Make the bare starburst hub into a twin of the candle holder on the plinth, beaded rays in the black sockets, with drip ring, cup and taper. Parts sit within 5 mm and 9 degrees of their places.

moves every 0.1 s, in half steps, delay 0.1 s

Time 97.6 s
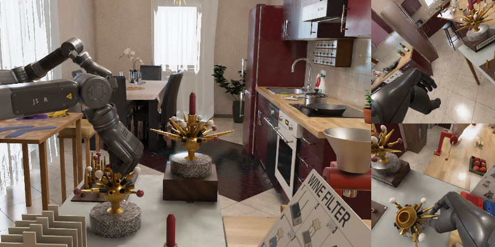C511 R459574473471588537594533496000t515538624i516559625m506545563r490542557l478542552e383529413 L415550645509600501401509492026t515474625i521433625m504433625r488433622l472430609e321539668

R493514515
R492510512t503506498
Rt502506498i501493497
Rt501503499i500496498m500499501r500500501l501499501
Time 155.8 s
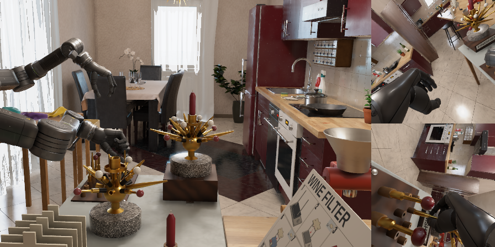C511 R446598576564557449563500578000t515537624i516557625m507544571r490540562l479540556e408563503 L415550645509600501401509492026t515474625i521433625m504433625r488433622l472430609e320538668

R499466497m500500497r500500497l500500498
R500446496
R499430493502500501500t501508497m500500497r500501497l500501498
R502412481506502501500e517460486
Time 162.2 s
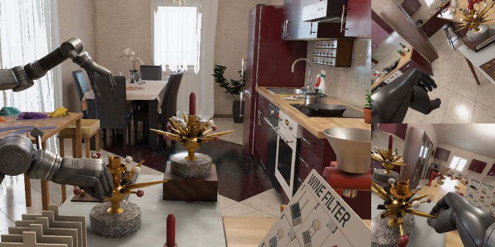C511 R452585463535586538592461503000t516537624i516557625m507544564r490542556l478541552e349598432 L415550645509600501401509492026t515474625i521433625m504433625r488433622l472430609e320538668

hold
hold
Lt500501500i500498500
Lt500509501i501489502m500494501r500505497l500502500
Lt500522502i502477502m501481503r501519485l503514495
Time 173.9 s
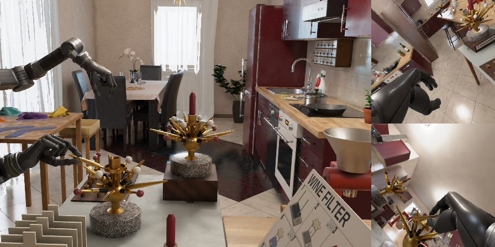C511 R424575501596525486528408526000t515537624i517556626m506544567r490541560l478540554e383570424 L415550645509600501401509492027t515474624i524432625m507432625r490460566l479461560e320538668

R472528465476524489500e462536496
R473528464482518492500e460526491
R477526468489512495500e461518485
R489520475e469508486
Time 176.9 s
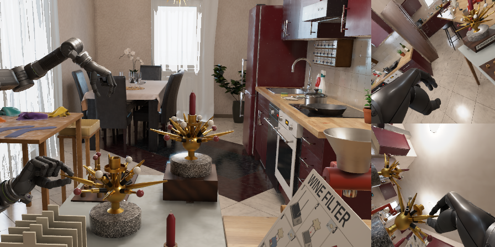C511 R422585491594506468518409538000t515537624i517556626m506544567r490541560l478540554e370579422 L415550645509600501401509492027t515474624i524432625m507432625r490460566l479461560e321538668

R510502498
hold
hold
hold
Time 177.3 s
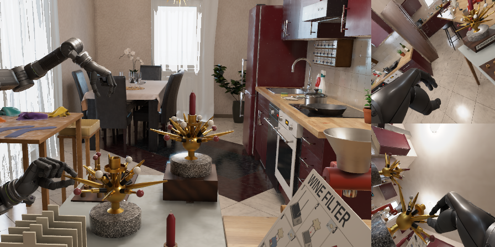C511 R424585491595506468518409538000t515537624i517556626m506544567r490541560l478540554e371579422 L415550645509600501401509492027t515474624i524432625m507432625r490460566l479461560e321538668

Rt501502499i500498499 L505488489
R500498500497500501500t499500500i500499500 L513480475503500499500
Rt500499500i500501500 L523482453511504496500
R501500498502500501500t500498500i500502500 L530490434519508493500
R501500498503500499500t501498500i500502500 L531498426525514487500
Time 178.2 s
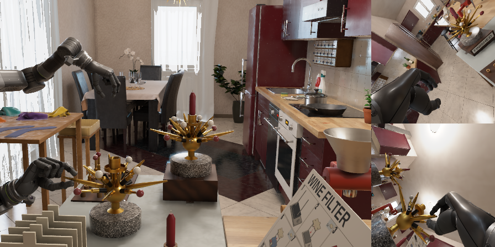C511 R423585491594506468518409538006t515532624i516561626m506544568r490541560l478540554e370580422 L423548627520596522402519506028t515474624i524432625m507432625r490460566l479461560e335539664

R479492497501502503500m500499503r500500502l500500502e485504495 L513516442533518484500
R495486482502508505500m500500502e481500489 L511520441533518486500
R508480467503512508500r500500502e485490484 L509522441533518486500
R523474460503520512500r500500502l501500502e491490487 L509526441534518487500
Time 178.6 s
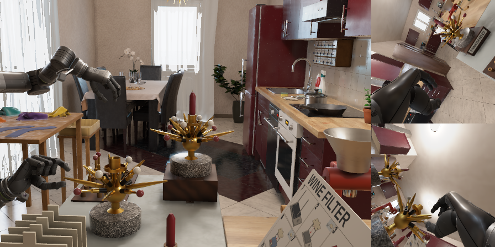C511 R419584490594508466521409537013t515527624i516566626m506543573r490541563l478540557e368581421 L427551616534585540406526523028t515474624i524432625m507432625r490460566l479461560e341542661

R530472459505526518500m500500501e491500496 L507526442534518487500
R530474463508530521500r500500502e493512506 L505530441533518486500
R528476467509530524500r500499501l500499501e501514512 L504532443533518486500
R527474468511528525500r500499501e514506513 L499536443534518487500
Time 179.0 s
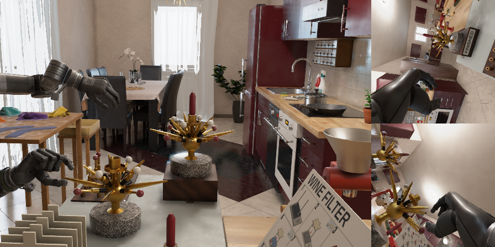C511 R424580482585519452537412529013t515527624i515567626m506543574r490541565l479540559e366580420 L429556605547571553413527541028t515474624i524432625m507432625r490460566l479461560e348545657

R528474467512526527500 L496538446534518487500
R529472465514522528500 L492542444534520489500
R532470464515520531500 L492544446534518489500e524526476
R532468462515516531500 L486548448534518489500e522524475
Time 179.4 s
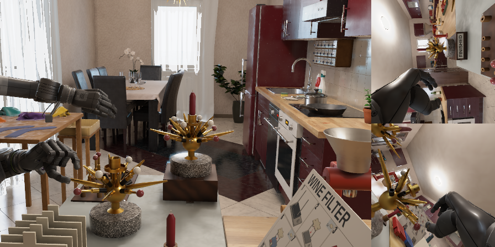C511 R429575474570539440557419513013t515527624i515567626m506543574r490540566l478539559e369580422 L429563594560552561422523558028t515474624i524432625m507432625r490460566l479461560e354551652

R533468460516512532500 L483550451534518489500e519524478
R531468459519508531500 L477554453534520489500
R529468460523506532500 L473558457535520490500
R529468460523500532500 L470568460533518491500
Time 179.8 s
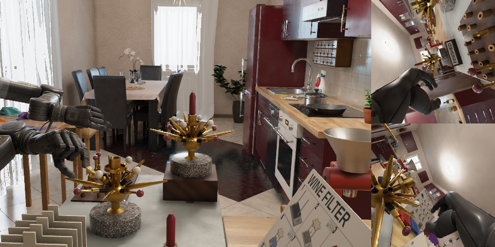C511 R436570466553559440574432498013t515527624i515567626m506543574r490540566l478539559e374575421 L426573583571532562431513572028t515474624i524432625m507432625r490460566l479461560e358556647

R528468462524496530500 L465578465527516493500
R527470464524494529500 L468580473520512496500e498540479
R525470463525492527500 L477574483512506497500
R525470465525490527500 L488558492
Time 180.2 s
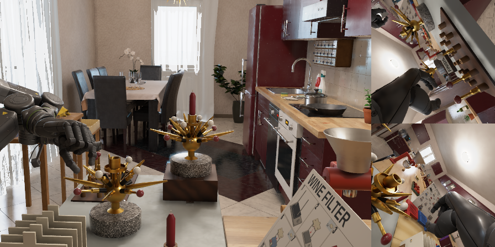C511 R441565458539578452586451490013t515527624i515567626m506543574r490540566l478539559e374566415 L420587576579516559440501580028t515474624i524432625m507432625r490460566l479461560e358565643

R523472469526488525500e479454469 L496540500
R522474470527486523500e477458472 L498522504
R520474470527484523500e480470480
R520474470527484523500
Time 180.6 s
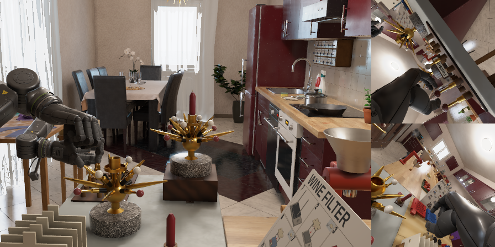C511 R446560452527591470594468489013t515527624i515567626m506543574r490540566l478539559e370557410 L419596574580514558441500581028t515474624i524432625m507432625r490460566l479461560e357569641

R521472468526484520500
R525472463527484519500
R527470460525484518500
R528470458518488513500
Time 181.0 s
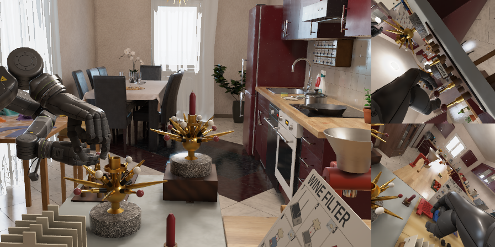C511 R450555445515598490599485496013t515527624i515567626m506543574r490540566l478539559e369554408 L419597574580514558441500581028t515474624i524432625m507432625r490460566l479461560e357569641

R524474462512492508500
R514484478
R503492493
hold
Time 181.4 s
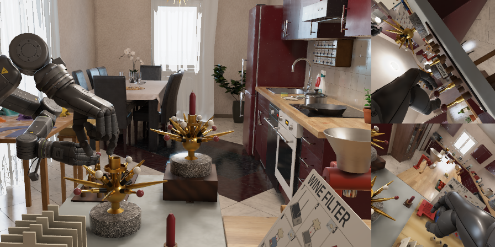C511 R455551438508600501600492501013t515527624i515567626m506543574r490540566l478539559e371551408 L419597574580514558441500581028t515474624i524432625m507432625r490460566l479461560e357569641

hold
L499498502
hold
hold
R499496506 L500500504
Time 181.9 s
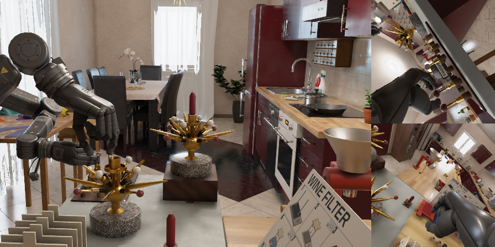C511 R455551438509600500600491501013t515527624i515567626m506543574r490540566l478539559e371551408 L419597575580514558441500581028t515474624i524432625m507432625r490460566l479461560e357569641

L499500506
hold
hold
hold
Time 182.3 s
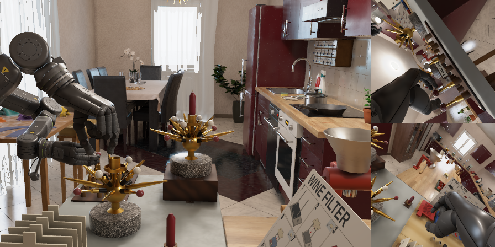C511 R455551438509600500600491501013t515527624i515567626m506543574r490540566l478539559e371551408 L419597575580514558441500581028t515474624i524432625m507432625r490460566l479461560e356569642

Lt500496500i500504500m500504500
L498500504i500505500
Lt500496500i500505500m500504500
Lt500496500i500505500m500505500
Li500505500
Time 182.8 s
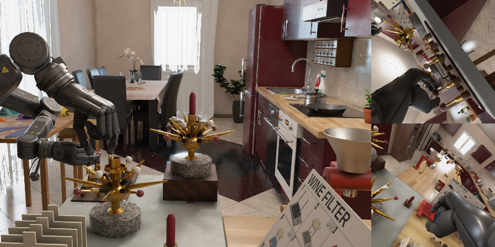C511 R455551438509600500600491501013t515527624i515567626m506543574r490540566l478539559e371551408 L419597575580514558441500581019t515470624i524437625m507436625r490460566l479461560e356569642

Lt500497500i500505500m500505500
Lt500501500i500501500m500505500
Lm500505500
Lt500496499i500503499m500500499
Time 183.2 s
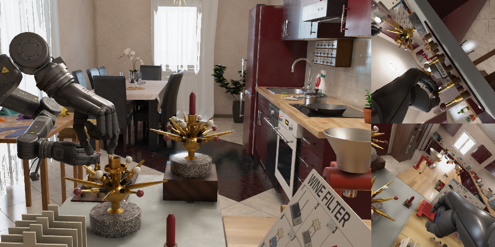C511 R455551438509600500600491501013t515527624i515567626m506543574r490540566l478539559e371551408 L419597575580514558441500581014t515470625i524441626m507442626r490460566l479461560e356569642

Lt501490498i499505499m500500499r500500497l500500498
Lt500493498i499504499l500500497
Lt500494499r500500497
Lm499502499r500500497l500500497
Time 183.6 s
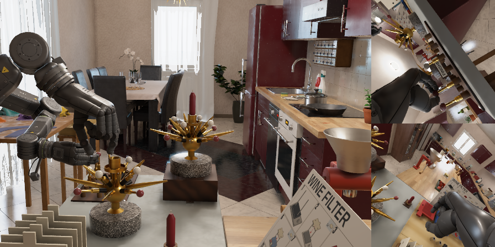C511 R455551438509600500600491501013t515527624i515567626m506543574r490540566l478539559e371551408 L419597575580514558441500581013t515468624i524441626m507441625r490460563l479461557e356569642

L499496502
L499484502r500499498l501499498
L499472502t501494498r500499498
L498462504l500499499
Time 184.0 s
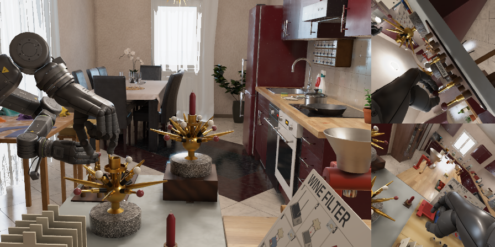C511 R455551438509600500600491501013t515527624i515567626m506543574r490540566l478539559e371551408 L419595575580514558441500581012t515468625i524441626m506441625r490459561l479460555e356569642

L500460500i499505498m500502499r500499498l500499499
L506460492l500499499e520480494
L514462480t501493498
L524456467l500500499
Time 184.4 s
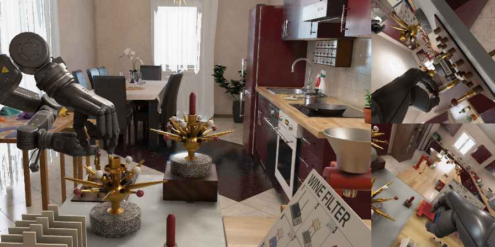C511 R455551438509600500600491501013t515527624i515567626m506543574r490540566l478539559e371551408 L420588574580514558441500581012t515468624i523442625m506441625r490458559l479459553e358566642

L531450455r499499499
L541440444495502502500
L546432437487504505500e551472451
L549430434479508508500m500502499r500500499e547466455
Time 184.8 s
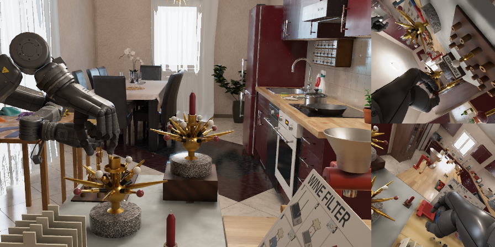C511 R455551438509600500600491501013t515527624i515567626m506543574r490540566l478539559e371551408 L427578564580516558441501581012t515468624i523442625m506441625r490458558l478459553e367563635

L548432436471510511500t501492498l500500499e539468456
L548438438467510514500e532474462
L546440442465510515500
L546446442466510517500
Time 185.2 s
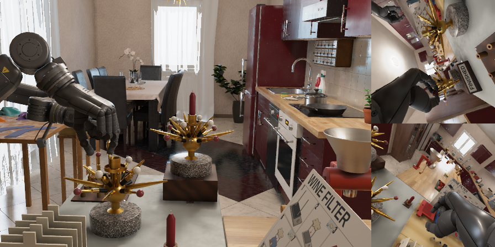C511 R455551438509600500600491501013t515527624i515567626m506543574r490540566l478539559e371551408 L437565551581533548446512583012t515468624i523442625m506441625r490458557l478459552e375557626

L549448441467510520500
L551452440469510521500
L552456442469510521500
L554460443469510521500
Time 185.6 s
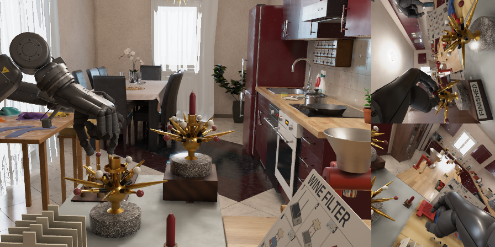C511 R455551438509600500600491501013t515527624i515567626m506543574r490540566l478539559e371551408 L448557538577554533448523582012t515468624i524442625m506441625r490458557l478459552e380553618

L556466444470510522500e522474451
L559476443472508523500
L560486444471508524500
L560502446472510527500e516472446
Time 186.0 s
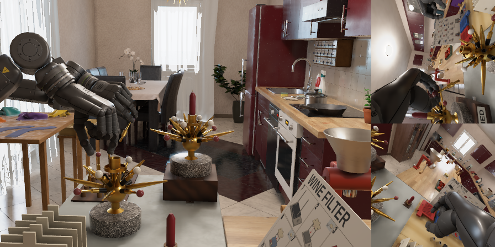C511 R455551438509600500600491501013t515527624i515567626m506543574r490540566l478539559e371551408 L460552525568571516448531579012t515468624i524442625m506441625r490458557l478459552e385548608

L559516452475510526500e515456452
L556534464475510526500e511458461
L551552475475508526500e508470462
L543568488477508527500e504486467
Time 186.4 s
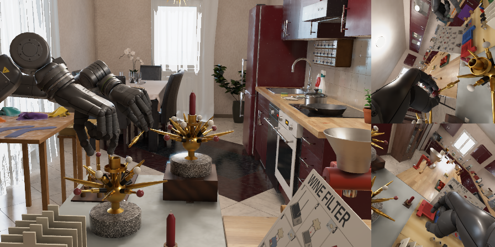C511 R455551438509600500600491501013t515527624i515567626m506543574r490540566l478539559e371551408 L471557514553585498447535577012t515468624i524442625m506441625r490458557l478459552e387541598

L534580498480508526500e501502468
L524584506484508521500e502512472
L514580508486506516500e497518481
L504564511491502509500e498518490
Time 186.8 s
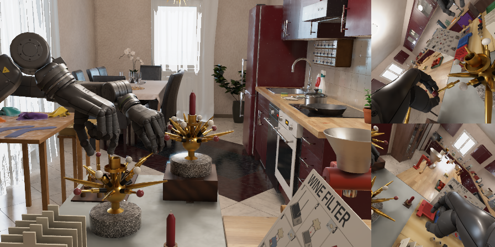C511 R455551438509600500600491501013t515527624i515567626m506543574r490540566l478539559e371551408 L477573513538591484445536575012t515468624i524442625m506441625r490458557l478459552e388540592

L496548509e500516496
L490530502499500502500
L488516497
L489506495
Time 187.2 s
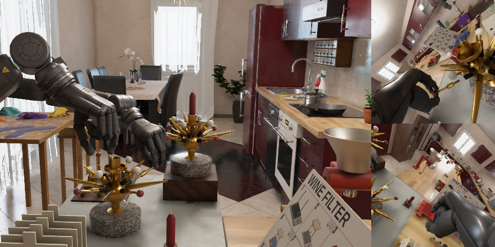C511 R455551438509600500600491501013t515527624i515567626m506543574r490540566l478539559e371551408 L477582514534592481444536574012t515468624i524442625m506441625r490458557l478459552e388543591

hold
hold
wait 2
L497496503
L495494502
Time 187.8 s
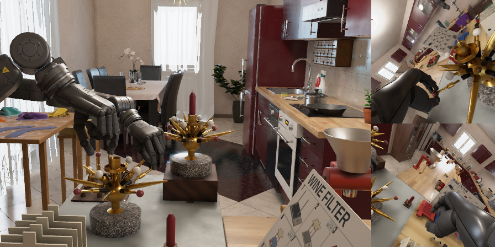C511 R455551438509600500600491501013t515527624i515567626m506543574r490540566l478539559e371551408 L476583513534592481444536574012t515468624i524442625m506441625r490458557l478459552e388544592

hold
L497496503
hold
hold
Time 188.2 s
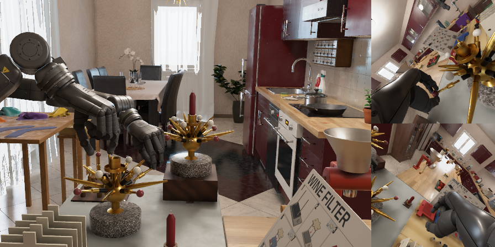C511 R455551438509600500600491501013t515527624i515567626m506543574r490540566l478539559e371551408 L476583513534592481444536574012t515468624i524442625m506441625r490458557l478459552e388543592

hold
L497498501498502504500
L496498498496504505500
L493500497
L490500493
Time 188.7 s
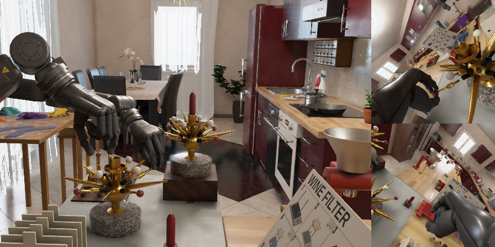C511 R455551438509600500600491501013t515527624i515567626m506543574r490540566l478539559e371551408 L476583513532592480444536575012t515468624i524442625m506441625r490458557l478459552e388544591

L487502494
L486502492
L484502491
L482502487
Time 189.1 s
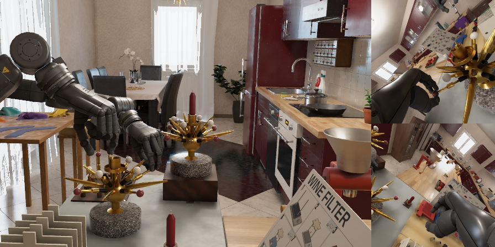C511 R455551438509600500600491501013t515527624i515567626m506543574r490540566l478539559e371551408 L475584511532592479444536575012t515468624i524442625m506441625r490458557l478459552e388545592

L482502487
L484502491i499506498m500502500r500499499
hold
L494498499
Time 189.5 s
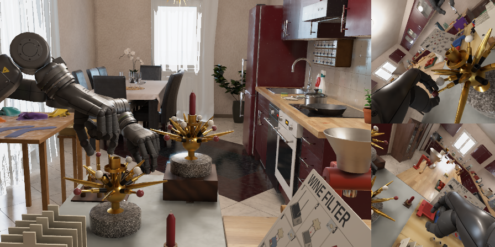C511 R455551438509600500600491501013t515527624i515567626m506543574r490540566l478539559e371551408 L472585509532592479444536575012t515468624i524442625m506441625r490458557l478459552e388544592

hold
hold
L497496501502500501500t501494499i499505499
Lt500498500i500502500m500501500
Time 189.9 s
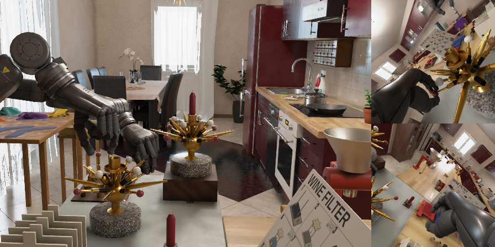C511 R455551438509600500600491501013t515527624i515567626m506543574r490540566l478539559e371551408 L471585509532592479444537575012t515468624i524442625m506441625r490457556l478459552e388544592

Lt500501500i500499500m500499500
L497498503498502499500i500498500m500498500
Lt500502500i500498500m500498500
L497494503t500502500i500497500m500497500
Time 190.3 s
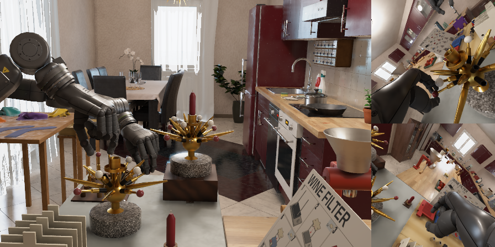C511 R455551438509600500600491501013t515527624i515567626m506543574r490540566l478539559e371551408 L471585508532593479445536575015t514470624i524440626m506440625r490457556l478459552e388544592

L491480505t500505500i500493500m500493500r500501501l500500501
L484466510t501504500r500502504l500501504
L475448522t501502500i500495500l500501503e500462539
L464438536503502499500r500503504l501502503
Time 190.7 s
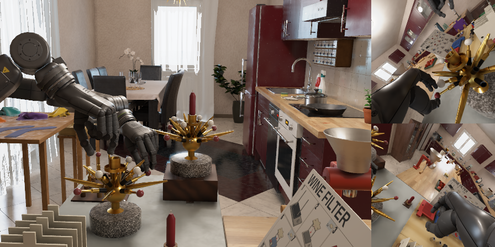C511 R455551438509600500600491501013t515527624i515567626m506543574r490540566l478539559e371551408 L470582509532592479445536575025t514474624i524434626m506434625r490458558l478459553e388543594

L450442557507508499500r500502504l501501503
L438454575514514498500l501501503
L428474586520522496500r500500502
L423494588522526495500r500500502l501500502e468480591
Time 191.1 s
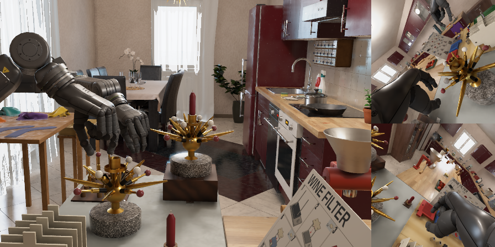C511 R455551438509600500600491501013t515527624i515567626m506543574r490540566l478539559e371551408 L462571519532593482449533579027t515474624i524432626m506432625r490461563l478461557e386535609

L420512585524528495500r500499501e464486585
L418526579525528498500r500499501e461492577
L415538576525528498500r500499501
L415544571525528498500
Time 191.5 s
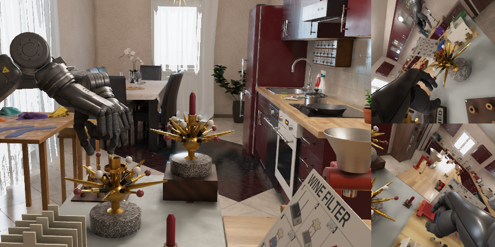C511 R455551438508600500600492501013t515527624i515567626m506543574r490540566l478539559e371551408 L446573537533594491465521591027t515474624i524432626m506432625r490460565l479461559e378532627

L414558564524526500500
L416562559522526499500
L423564549518520499500
L436562539513514499500e473514532
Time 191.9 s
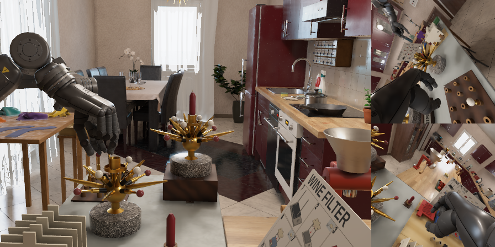C511 R455551438509600500600491501013t515527624i515567626m506543574r490540566l478539559e371551408 L430583550534594500483506598027t515474624i524432626m506432625r490460566l479461559e370534640

L451556526508508501500
L468548518
L483540508
L494536504
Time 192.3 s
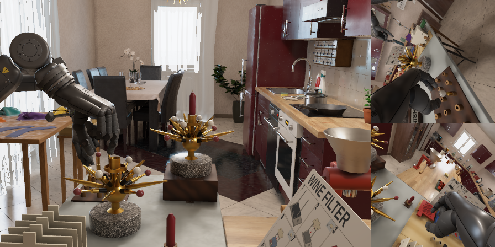C511 R455551438509600500600491501013t515527624i515567626m506543574r490540566l478539559e371551408 L420595556534594504490500599027t515474624i524432626m506432625r490460566l479461559e365537645

L499522502
L499506502
hold
hold
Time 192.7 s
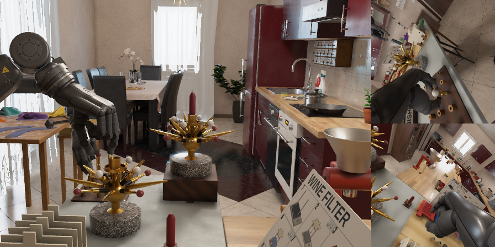C511 R455551438509600500600491501013t515527624i515567626m506543574r490540566l478539559e371551408 L419600556534594504490500599027t515474624i524432626m506432625r490460566l479461559e365540645

L497498501t500495500i500506500m500505500
L497500501498498499500
Lt500495500i500507500m500505500
L499498502500500500500t500496500i500507500m500505500
L499498502t500496500i500507500m500505500
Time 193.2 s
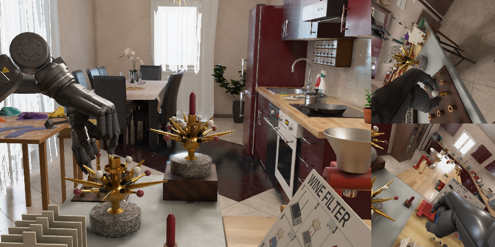C511 R455551438509600500600491501013t515527624i515567626m506543574r490540566l478539559e371551408 L419600556534594503489500599016t515469624i524439626m506438626r490460566l479461559e364541645

Lt500501500i500507500m500506500
Lt500497499i499503499m500501499
Lt501491497i499503498m500502498r500500498l500499499
Lt501488497r500500497l500500497
